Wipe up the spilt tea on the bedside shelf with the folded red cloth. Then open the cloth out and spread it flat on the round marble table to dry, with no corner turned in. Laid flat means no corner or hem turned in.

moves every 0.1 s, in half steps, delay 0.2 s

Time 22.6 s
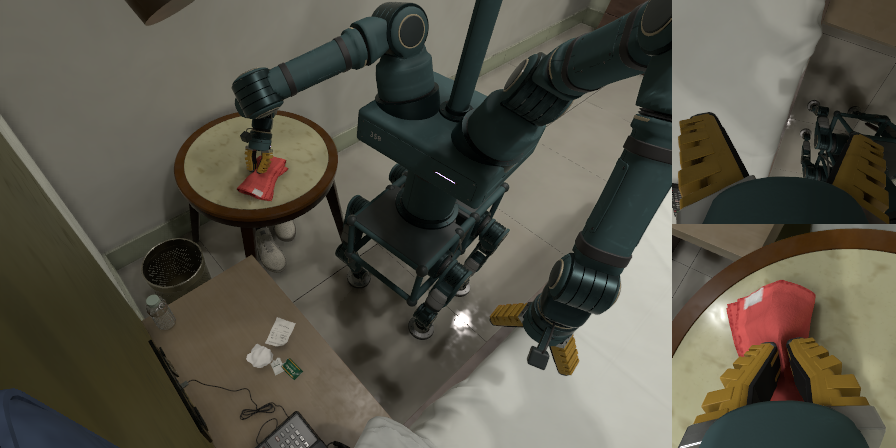C550 R438730497485582444404501526005e457636459 L587671327500600500427500568087e602551370

R492514501500502502540
R498506500500502502540
R500506500500500500540
R500506498502500500540
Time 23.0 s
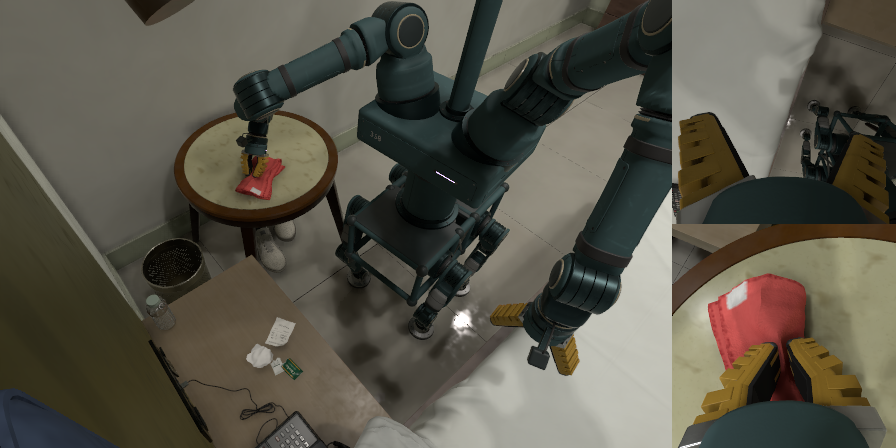C550 R435734498484582444404500527005e456639462 L587671327500600500427500568087e602551370

R502504498502500500536
R502502498
hold
hold
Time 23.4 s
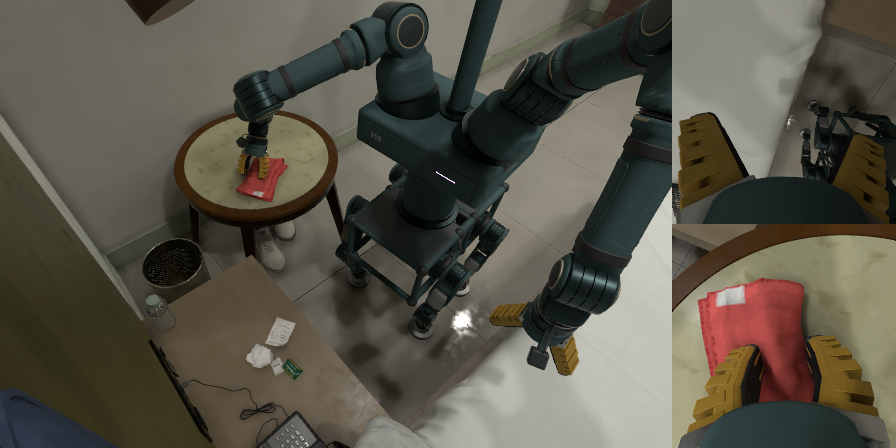C550 R435735498484582445404500527042e456640462 L587671327500600500427500568087e602551370

R502492500504500500500
R502482500510500497500
R504470498520500494500
R508460497527498492500e523468438
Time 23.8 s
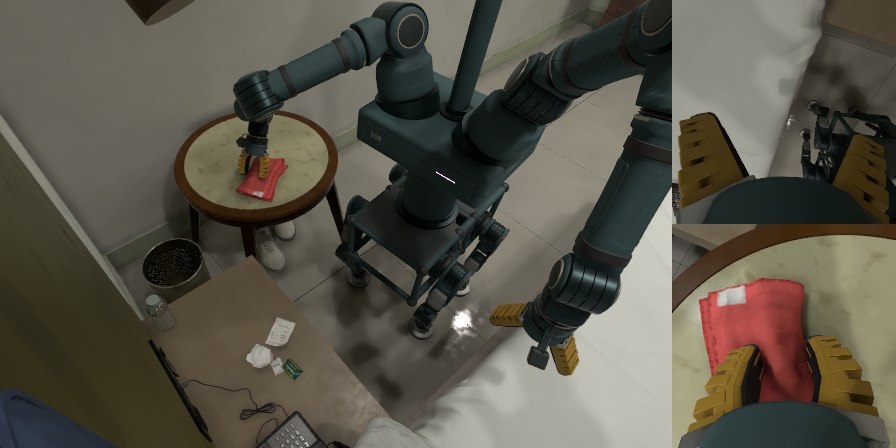C550 R435734498485583447404500527042e456639461 L587671327500600500427500568087e602551370

R514458497533500491500
R526466494537500489500
R537478491537500489500
R547486490537500489500
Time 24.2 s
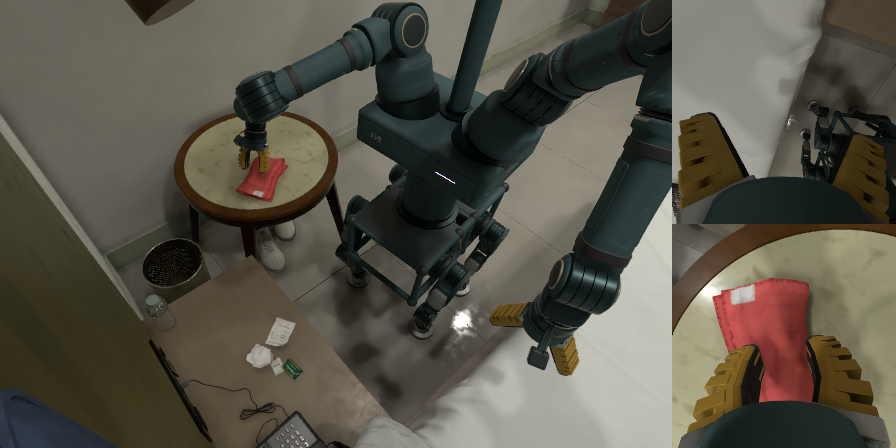C550 R438726497490593465404500527042e461633450 L587671327500600500427500568087e602551371

R547492490533500491500e561500431
R545494490531500491500e563506437
R534496493523500492500
R522498494518500495500
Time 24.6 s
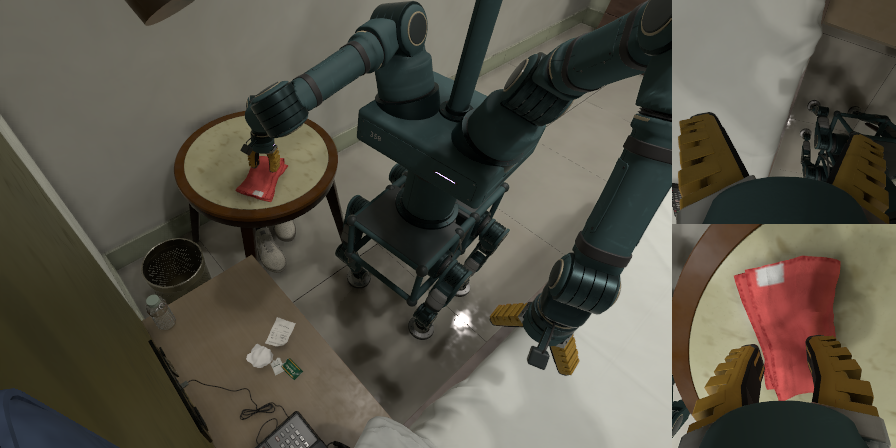C550 R447723495497599489404500527042e472630435 L587671327500600500427500568087e602551371

R510498499
R504500500
hold
hold
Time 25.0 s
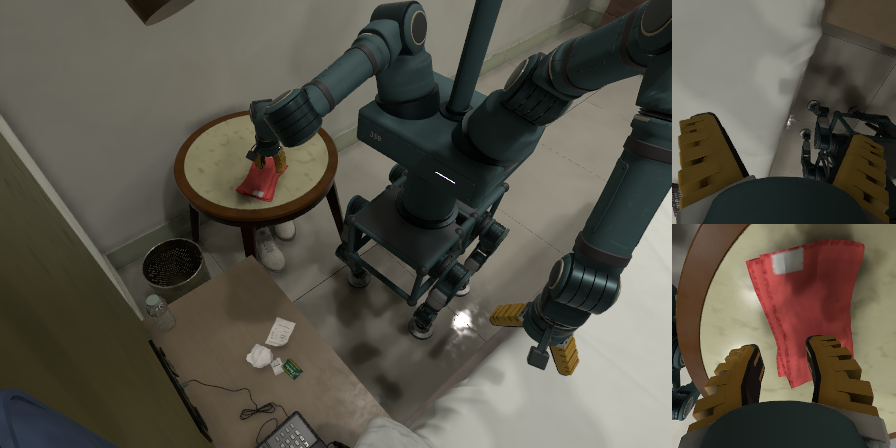C550 R451723494500600500404500527042e479630428 L587671327500600500427500568087e602551370

hold
R500512502
R502524504500498502500
R504538506
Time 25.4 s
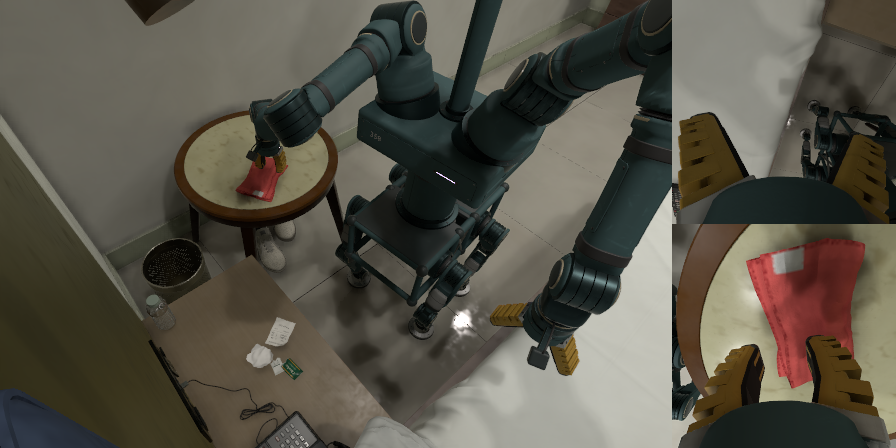C550 R451723494500600500404500527042e479630428 L587671327500600500427500568087e602551370

R504546506e503538508
R500544504
R500536502
R500526500
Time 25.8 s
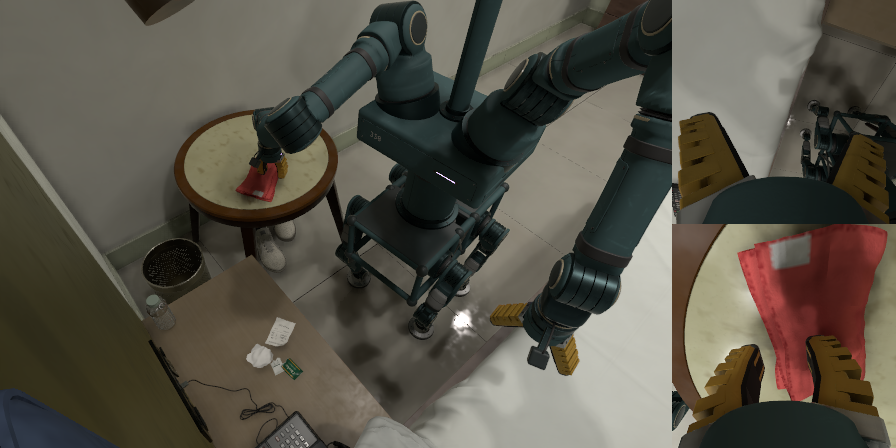C550 R452731495499600500404499526042e479635429 L587671327500600500427500568087e602551370

R500516500500500502490e491500509
R498506500e491494507
R496502500500500500481e494494502
R496502500
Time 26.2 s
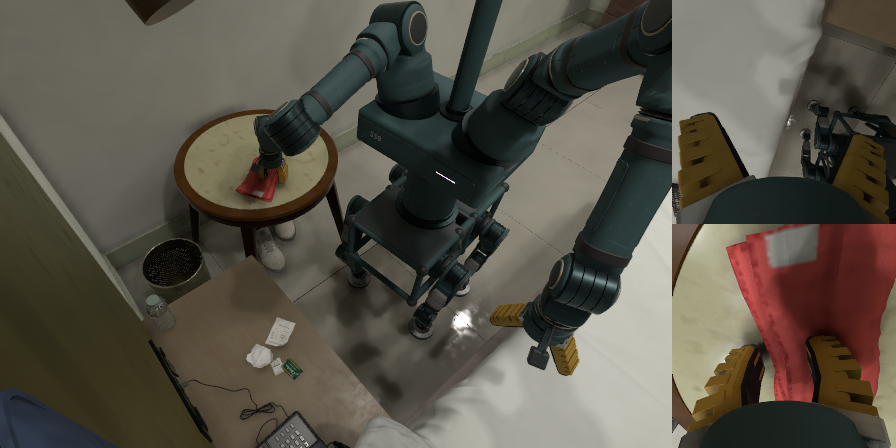C550 R452736496498600500404498526042e478639431 L587671327500600500427500568087e602551370

R496502500500500500480
hold
R498502500500500500491
R498502500500500498492
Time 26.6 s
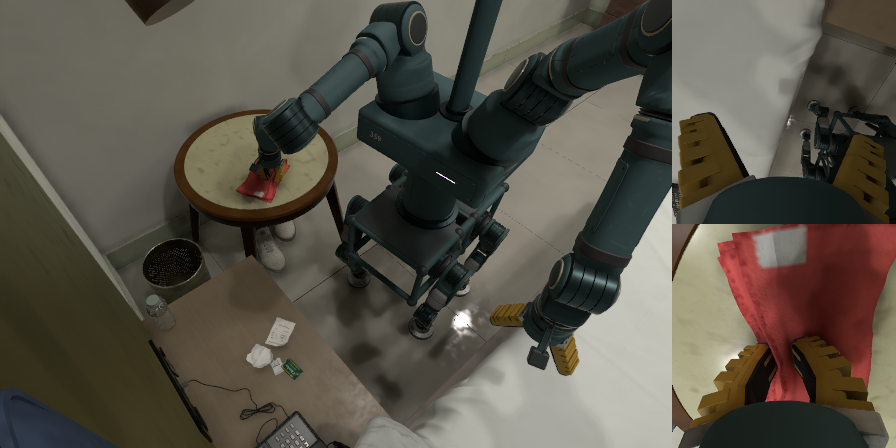C550 R451736496498600500404498526017e477638432 L587671327500600500427500568087e602551370

R496502502500500498497
hold
R498502500500500500497
R498502500
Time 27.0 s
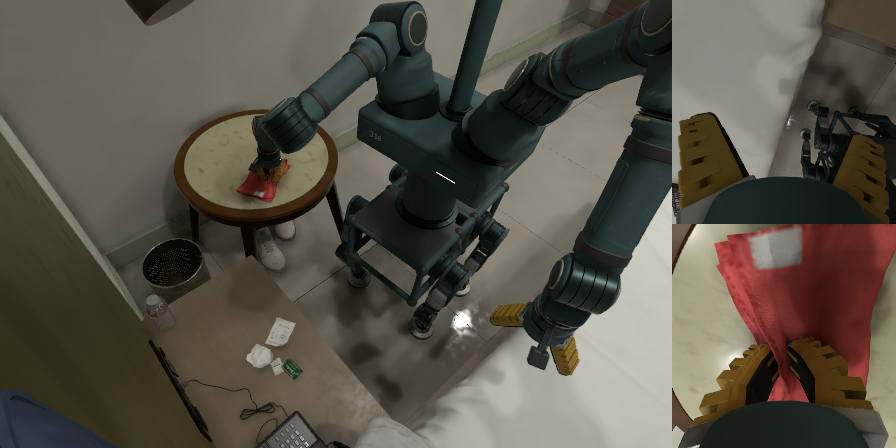C550 R451736496499600500404499526008e477638432 L587671327500600500427500568087e602551370

R496502500
hold
R496504500
hold
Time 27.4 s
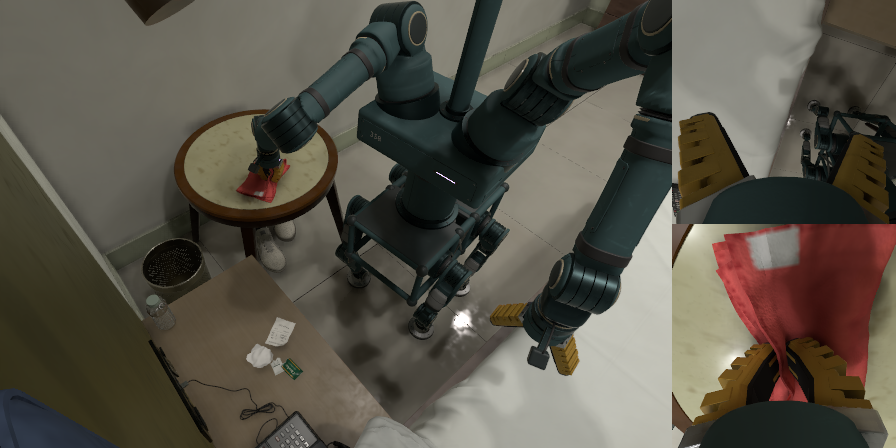C550 R450736496499600500404499526005e477638432 L587671327500600500427500568087e602551370

R498502500
R496494500
R494486502
R492476503
